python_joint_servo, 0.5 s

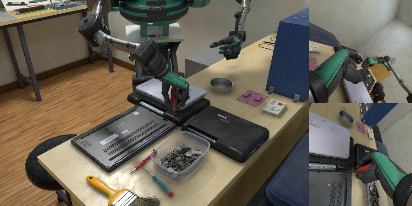R joints 74 12 -61 55 88 -79 -69, 581 3 97, 6 -4 -100, -21 98 -5, 10, tips 15 33 124, 24 58 125, 6 58 125, -10 43 56, -22 42 51. L joints -66 58 32 138 41 22 95, 363 211 207, 37 -93 -2, -93 -36 -3, 42, tips 15 -18 124, 23 -75 126, 6 -75 125, -10 -40 66, -21 -39 60. Torso joints 227. Base. Camera 1373 -137 584, -85 8 -51, 11 99 -2
right.servo_j([1.297, 0.216, -1.064, 0.967, 1.530, -1.370, -1.208])
right.gripper.move(0.010)
right.move_thumb(0.015, 0.033, 0.124)
right.move_index(0.024, 0.058, 0.125)
right.move_middle(0.006, 0.058, 0.125)
right.move_ring(-0.010, 0.043, 0.056)
right.move_little(-0.022, 0.042, 0.051)
left.servo_j([-1.158, 1.019, 0.553, 2.405, 0.713, 0.385, 1.659])
left.gripper.move(0.042)
left.move_thumb(0.015, -0.018, 0.124)
left.move_index(0.023, -0.075, 0.126)
left.move_middle(0.006, -0.075, 0.125)
left.move_ring(-0.010, -0.040, 0.066)
left.move_little(-0.021, -0.039, 0.060)
torso.move(0.227)
base.move(0.000, 0.000, 0.000)

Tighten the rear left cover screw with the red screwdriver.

right.servo_j([1.258, 0.278, -1.072, 1.109, 1.441, -1.263, -0.940])
right.gripper.move(0.001)
right.move_thumb(0.016, 0.047, 0.120)
right.move_index(0.023, 0.052, 0.124)
right.move_middle(0.005, 0.050, 0.121)
right.move_ring(-0.010, 0.044, 0.056)
right.move_little(-0.021, 0.042, 0.050)
left.servo_j([-1.156, 1.021, 0.552, 2.403, 0.715, 0.384, 1.659])
left.move_thumb(0.015, -0.018, 0.125)
left.move_ring(-0.010, -0.041, 0.066)
